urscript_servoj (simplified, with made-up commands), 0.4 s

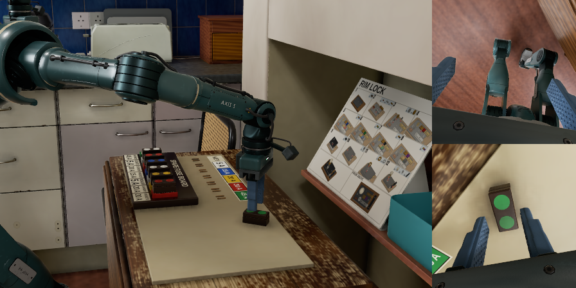R joints 30 91 -51 76 96 -70 58, 334 -636 810, 0 0 -100, -96 -27 -1, 39. L joints 121 50 -89 126 -59 98 -102, 311 167 1076, 0 0 -100, 0 -100 0, 110. Torso joints 346. Base. Camera -702 -1288 1294, 77 57 -27, 60 -80 1
right: servoj([0.5222, 1.5855, -0.8830, 1.3191, 1.6827, -1.2223, 1.0157])
right: rq_move(164)
left: servoj([2.1135, 0.8722, -1.5517, 2.1957, -1.0296, 1.7086, -1.7742])
left: rq_move(0)
set_torso([0.346])
set_base([0.000, 0.000, 0.0000])

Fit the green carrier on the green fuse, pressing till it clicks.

right: servoj([0.5202, 1.5797, -0.8841, 1.3087, 1.6754, -1.2201, 1.0212])
set_base([0.000, 0.000, 0.0001])
